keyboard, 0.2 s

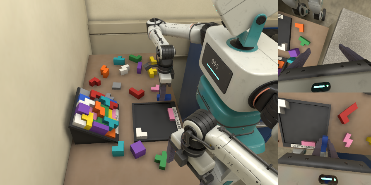R 120 716 762, 0 100 1, -4 -1 100, 22. L 146 640 308, 0 100 0, 50 0 -87, 128. Base. Camera 778, 1 67 74, 100 -1 0

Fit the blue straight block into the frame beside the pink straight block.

R> d3 f6 s7 q2 x10
